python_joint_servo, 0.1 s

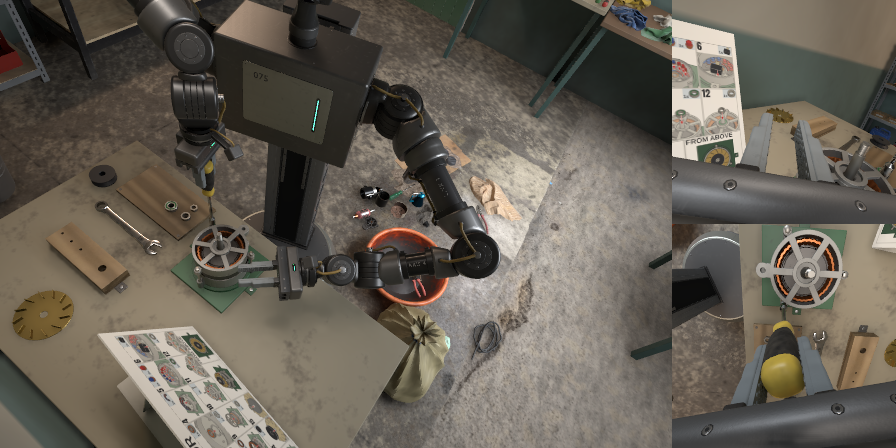R joints 147 10 -121 129 -41 33 -59, 364 -94 294, 0 -1 -100, 100 -6 0, 29. L joints 72 47 -110 120 27 -3 -117, 510 57 196, 43 -90 1, -90 -43 0, 24. Torso joints 725. Base. Camera 858 215 973, -58 -1 -81, -27 95 18
right.servo_j([2.567, 0.181, -2.114, 2.252, -0.711, 0.584, -1.029])
right.gripper.move(0.029)
left.servo_j([1.250, 0.828, -1.924, 2.089, 0.463, -0.056, -2.048])
left.gripper.move(0.024)
torso.move(0.725)
base.move(0.000, 0.000, 0.000)

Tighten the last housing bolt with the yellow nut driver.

right.servo_j([2.566, 0.177, -2.117, 2.252, -0.714, 0.581, -1.026])
right.gripper.move(0.000)
